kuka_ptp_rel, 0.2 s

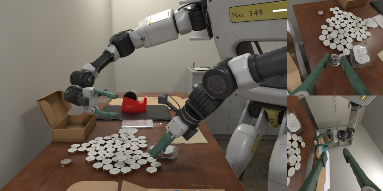R joints 89 55 -95 63 -25 88 120, 534 -326 215, -13 99 0, -3 -1 100, 54. L joints 104 10 -110 96 -30 -16 -93, 495 -132 99, 13 -60 -79, -98 -22 1, 36. Torso joints 462. Camera 972 341 439, -64 -73 -23, -75 66 -1

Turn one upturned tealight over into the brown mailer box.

L: PTP_REL {A1 -2.67, A2 4.38, A3 0.47, A4 2.20, A5 8.64, A6 1.19, A7 -6.79}
L: GRIP(30.6)
